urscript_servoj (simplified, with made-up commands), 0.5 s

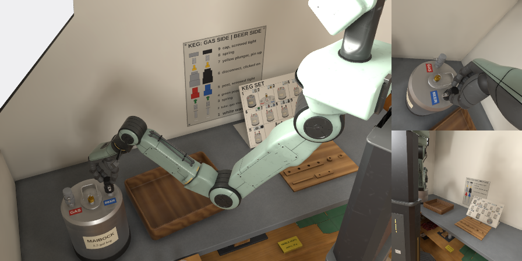R joints -24 28 99 -4 -91 6, 666 265 1080, -1 1 -100, 96 28 -1, 20, tips 20 36 149, 31 75 150, 8 74 150, -13 50 69. Torso joints 759. Base. Camera -234 819 2115, 51 -58 -64, -76 -64 -3
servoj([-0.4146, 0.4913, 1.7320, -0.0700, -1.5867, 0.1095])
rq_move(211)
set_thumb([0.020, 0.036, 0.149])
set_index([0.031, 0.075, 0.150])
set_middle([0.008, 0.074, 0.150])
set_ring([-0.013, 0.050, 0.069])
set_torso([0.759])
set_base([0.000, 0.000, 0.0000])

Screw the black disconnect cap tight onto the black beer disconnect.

servoj([-0.5814, 0.5879, 1.5572, -0.5804, -1.7840, 0.8710])
rq_move(244)
set_thumb([0.020, 0.044, 0.147])
set_index([0.030, 0.070, 0.148])
set_middle([0.007, 0.070, 0.148])
set_ring([-0.014, 0.052, 0.067])
set_base([0.000, 0.000, -0.0001])
